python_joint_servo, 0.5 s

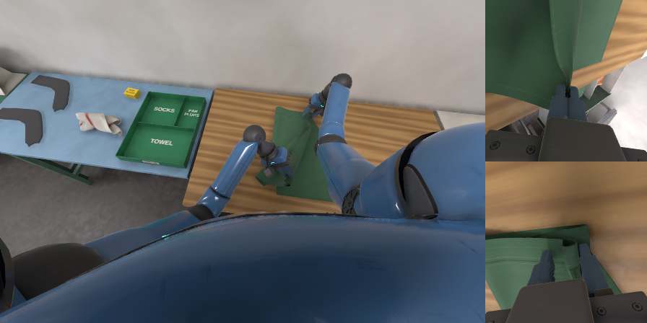R joints 31 41 56 15 -94 -10, 618 -473 189, 17 20 -96, -32 -91 -25, 36. L joints -47 19 96 45 -101 37, 298 -240 264, -43 -56 -71, -24 -68 69, 5. Torso joints 630. Base. Camera 91 -13 894, 42 -9 -90, -20 -98 0
right.servo_j([0.545, 0.710, 0.984, 0.266, -1.648, -0.167])
right.gripper.move(0.036)
left.servo_j([-0.812, 0.325, 1.680, 0.792, -1.764, 0.645])
left.gripper.move(0.005)
torso.move(0.630)
base.move(0.000, 0.000, 0.000)

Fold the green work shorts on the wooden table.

right.servo_j([0.551, 0.702, 1.042, 0.242, -1.681, -0.169])
right.gripper.move(0.052)
left.servo_j([-0.812, 0.325, 1.681, 0.793, -1.764, 0.645])
left.gripper.move(0.000)
